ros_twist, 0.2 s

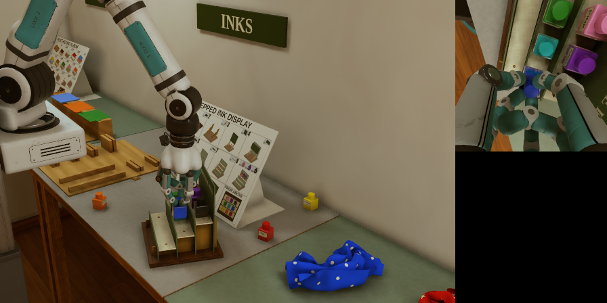R 322 -298 1023, -4 7 -100, 53 -84 -8, 24, tips 0 -25 146, 16 -5 148, -12 -17 93, -8 12 148, -15 -5 146. Base. Camera -229 -1285 1617, 53 75 -38, 82 -58 0

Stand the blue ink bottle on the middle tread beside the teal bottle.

twist: {linear: {x: -0.005, y: 0.003, z: -0.029}, angular: {x: 0.00, y: 0.00, z: 0.00}}
gripper: {position: 0.009}
thumb: {thumb_x: 0.000, thumb_y: 0.000, thumb_z: 0.000}
index: {index_x: 0.000, index_y: 0.000, index_z: 0.000}
middle: {middle_x: 0.000, middle_y: 0.000, middle_z: 0.000}
ring: {ring_x: 0.000, ring_y: 0.000, ring_z: 0.000}
little: {little_x: 0.000, little_y: 0.000, little_z: 0.000}
cmd_vel: {linear: {x: 0.000, y: 0.000}, angular: {z: 0.00}}
